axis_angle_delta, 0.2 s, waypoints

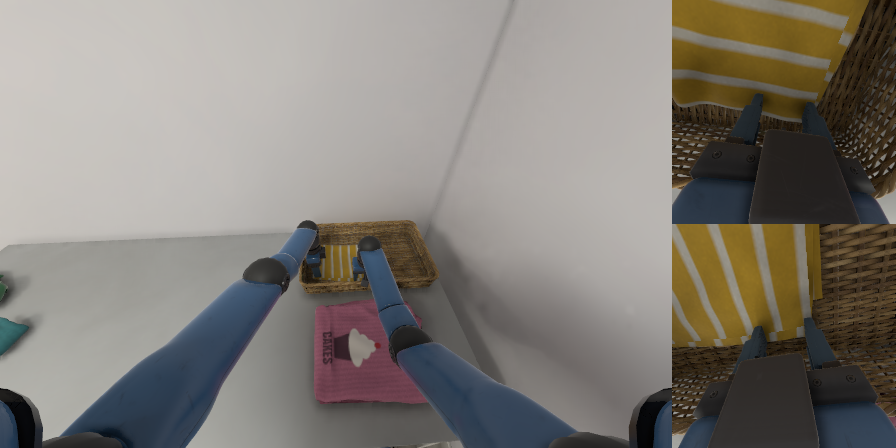R 652 -110 824, 16 1 -99, 5 -100 0, 52. L 693 76 825, 0 -11 -99, -100 -3 0, 54. Base. Head 0 42. Camera 114 0 1600, 74 0 -67, 0 -100 0

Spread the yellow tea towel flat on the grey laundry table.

right position: 0.0 0.0 -0.2
left position: -0.1 0.0 -0.2
base: 0.0 0.0 0.0
head: 0.0 0.1
